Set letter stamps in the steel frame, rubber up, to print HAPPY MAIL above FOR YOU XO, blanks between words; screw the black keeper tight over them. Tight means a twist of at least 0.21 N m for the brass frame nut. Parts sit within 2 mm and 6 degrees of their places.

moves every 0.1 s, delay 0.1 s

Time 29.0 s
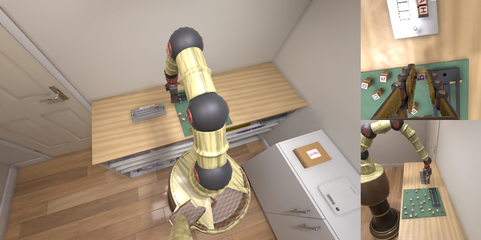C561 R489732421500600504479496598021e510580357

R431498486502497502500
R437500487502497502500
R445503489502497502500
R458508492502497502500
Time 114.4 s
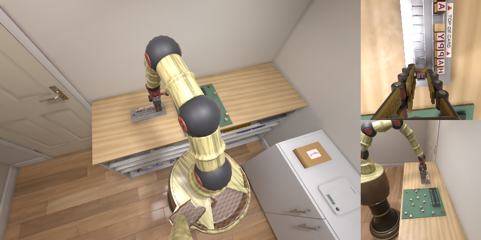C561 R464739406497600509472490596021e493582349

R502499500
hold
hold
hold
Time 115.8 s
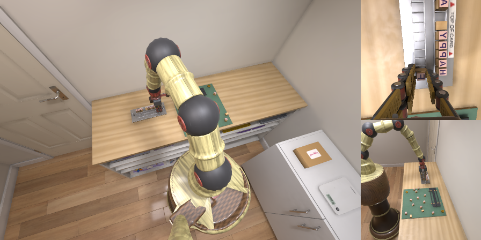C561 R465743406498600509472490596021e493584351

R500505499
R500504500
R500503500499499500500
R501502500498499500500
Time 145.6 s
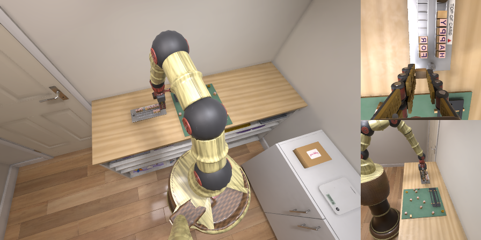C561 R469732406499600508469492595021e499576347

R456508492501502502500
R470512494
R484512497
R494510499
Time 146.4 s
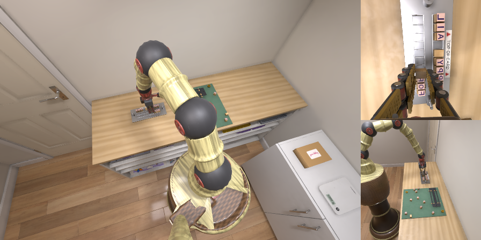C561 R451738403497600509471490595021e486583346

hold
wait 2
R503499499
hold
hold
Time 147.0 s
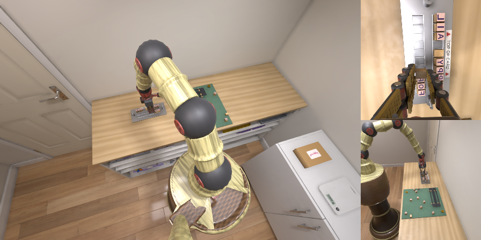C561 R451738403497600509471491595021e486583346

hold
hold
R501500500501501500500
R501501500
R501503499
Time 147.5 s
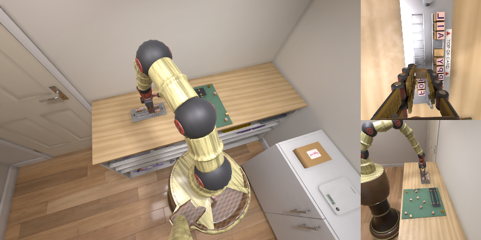C561 R451739403497600510472490596021e486583346

R501504499
R501505499
R501504500
R501504500
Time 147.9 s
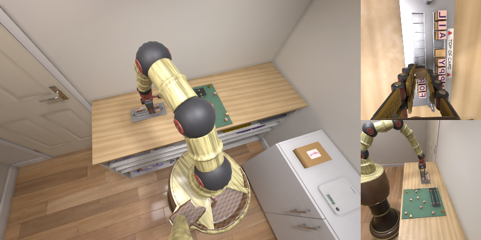C561 R452741403497599510472490596021e486584347

R501504500
R501505499
R501504499
R501505499
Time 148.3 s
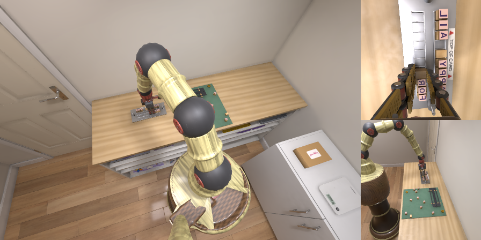C561 R451744403497599510472490596021e485586348

R501504500
R501503500498500500500
R500501501497500499500
R500501501496500499500
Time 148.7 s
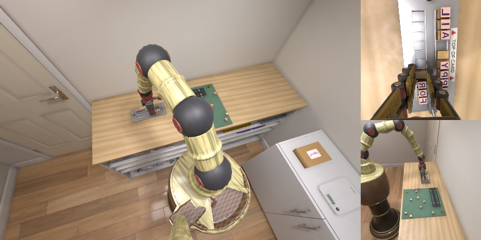C561 R451746403497600508472491596021e485588349

R500501501496500499500
R501500500
R501500500499500500510
R501500500500500500507
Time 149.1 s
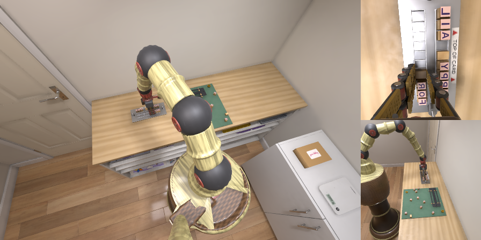C561 R451746403499600503472496596021e485590350

hold
hold
R501499499
hold
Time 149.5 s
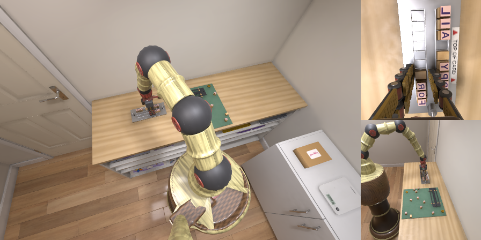C561 R451747403499600503472497596029e485591351

hold
hold
hold
R501489500
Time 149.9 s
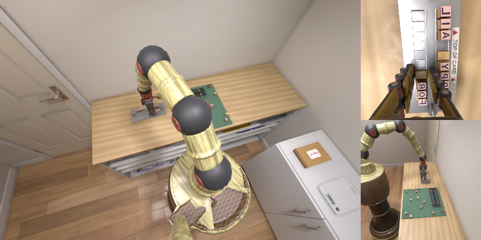C561 R451747403499600503472496596029e485590351

R503478499
R512465498500501500500
R525463495500502500500
R544471493500504500500
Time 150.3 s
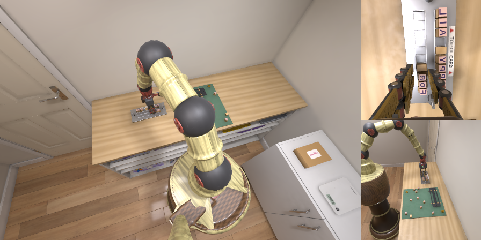C561 R454738402499600504473496596029e487585348

R561485491499505500500
R571495489498505499500
R571498491499505499500
R570500489499505499500
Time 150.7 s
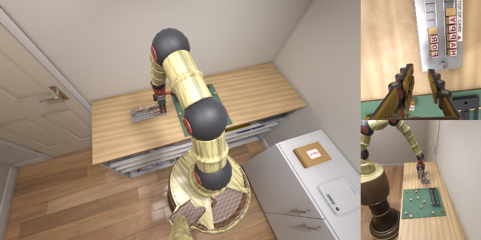C561 R477732399499600503479497598029e499575346

R570500489499506499500
R570499489499507499500
R570498489499507499500
R570499489499506499500
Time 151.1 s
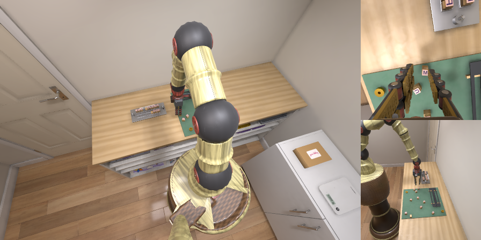C561 R505732395499600502487498599029e515570347

R570499488499506499500
R570499488499506499500
R568499489500506499500
R561504490500505499500
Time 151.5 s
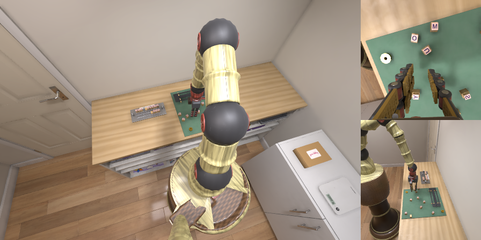C561 R532732391499600501495499600029e531568346

R551510491499505499500
R534516494499505499500
R518520496500504498500
R506518498500502498500
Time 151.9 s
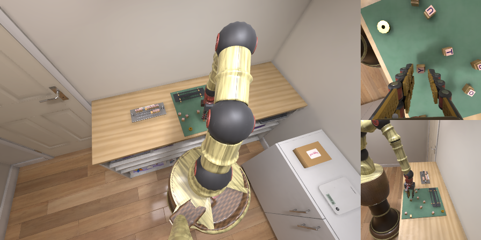C561 R550737388498600500503500600029e544571347

R501512499
hold
R500501498
hold
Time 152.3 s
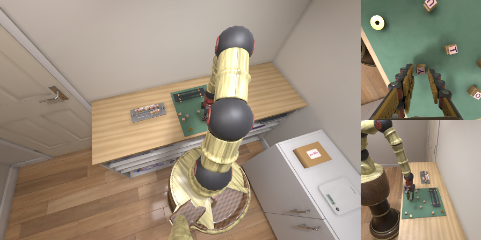C561 R551742388500600500504500600029e546575350

hold
R500498499
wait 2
R499498498
hold
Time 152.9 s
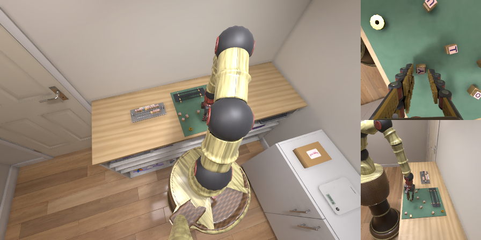C561 R551742388500600500504500600029e545575350

R499498499
hold
hold
hold
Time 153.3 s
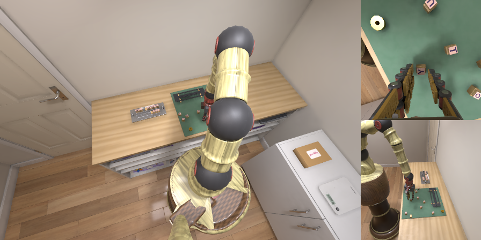C561 R551742388500600500504500600029e545575350

R499500498
R498501498
R498505499
R499507499
R500509499
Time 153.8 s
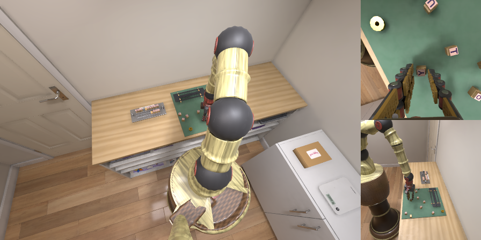C561 R550743388500600500504500600029e545576351

R501508499501500500489
R500506498
R500503498
R500500499500500500500
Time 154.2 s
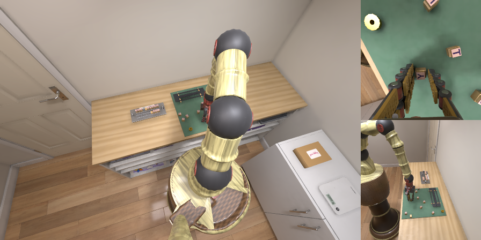C561 R550747388500600500504500600029e545579353

hold
hold
hold
hold
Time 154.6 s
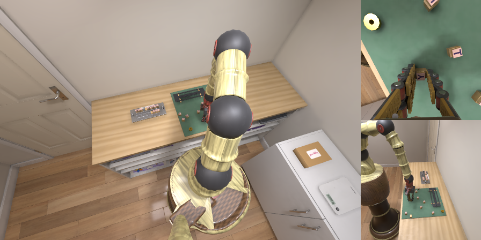C561 R550748388500600500504500600022e545580353

R499498499500500500495
Re501499505
hold
hold
hold
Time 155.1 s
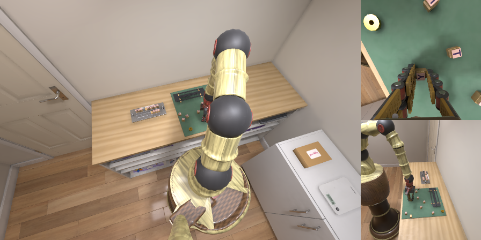C561 R550747388500600500504500600021e545580354

R500488498
R499477498500502500500
R491465500501509500500
R480463501501518500500
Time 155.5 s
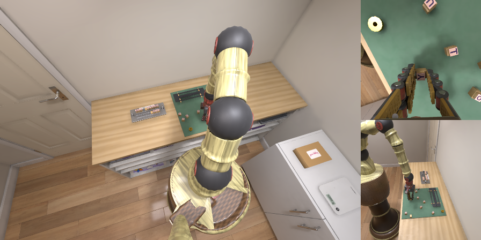C561 R550742388500600501506499600021e545576351

R462471505501527500500
R446484506500533500500
R437494508500538500500
R436497509501541500500
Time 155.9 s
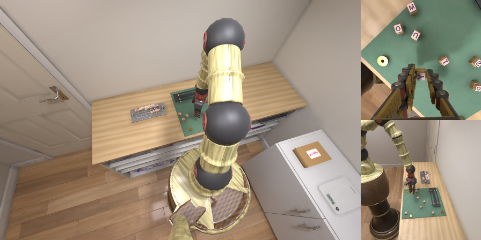C561 R533732391501600502543498590021e535568347

R438498508501543500500
R440498507502544500500
R440498507502545500500
R439499506501546499500
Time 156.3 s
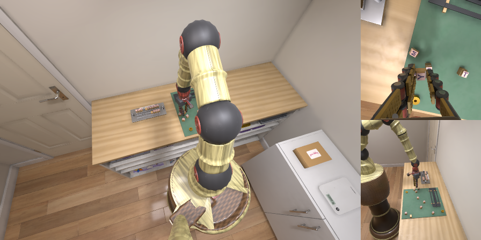C561 R509732394504600502586496550021e519569346

R438499507500548499500
R437499508500549499500
R436499508501549500500
R436499508501548500500
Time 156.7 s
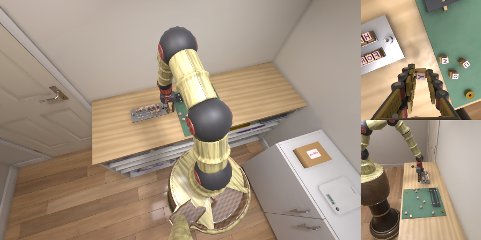C561 R485732398507600499599493487021e505574346

R438499507500547500500
R440499507499545500500
R446501507499542500500
R453504506499539500500
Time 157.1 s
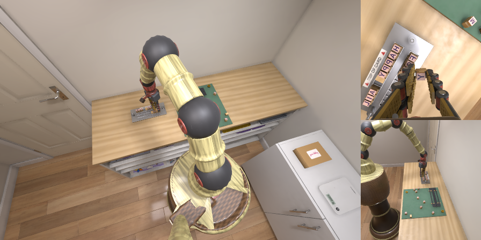C561 R460732401506600495571492431021e492580347

R466508504500536500500
R477511503500532500500
R489511501500521501500
R496509500500509501500
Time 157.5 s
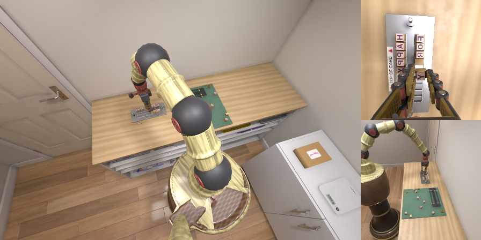C561 R447736402504600491532490406021e484588349

R500505500
hold
hold
hold
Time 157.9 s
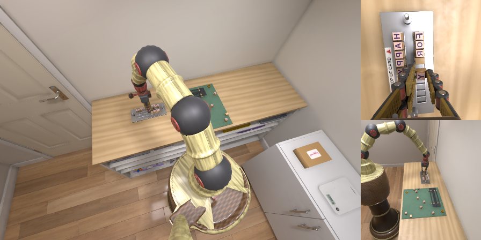C561 R446738403503600491528491405021e483590350

hold
hold
R502498500
hold
R502498500
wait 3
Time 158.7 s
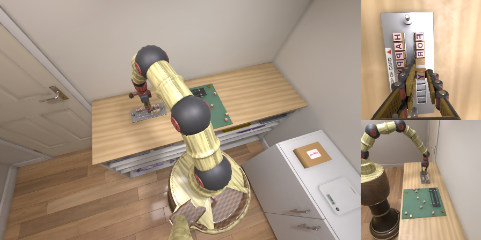C561 R447738403503600491528491405021e483590350

R501500499
R501501499
R501503499
R501503500500501501500
R501504499
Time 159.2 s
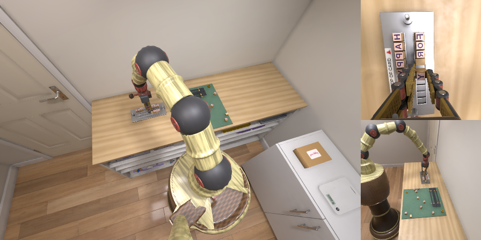C561 R447739403503600491528491405021e483591351

R502504499
R502505499
R501505500
R501505500
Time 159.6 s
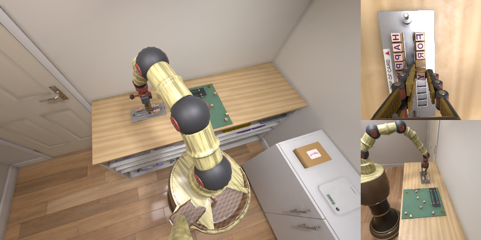C561 R447742403502600491528491404021e483592351

R501504499
R501504499
R501504499
R501504499501500500500
